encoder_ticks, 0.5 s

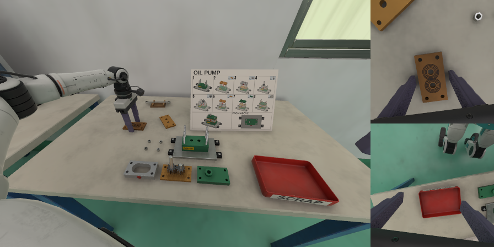R joints 145 47 -116 96 -52 103 -135, 400 -259 273, 0 1 -100, 0 100 1, 128. L joints 103 61 -111 69 -81 84 -64, 511 491 14, 0 0 -100, -94 -33 0, 74. Torso joints 298. Base. Head 24 38. Camera 149 35 429, 72 32 -62, 40 -92 0
3703,2581,725,3144,1455,3217,514,128,3222,2746,786,2837,1129,2999,1319,74,298,0,0,2048,2318,2484

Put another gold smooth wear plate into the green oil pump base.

3702,2582,724,3145,1454,3216,513,128,3240,2642,810,2773,1154,3044,1117,77,299,0,0,2048,2317,2483
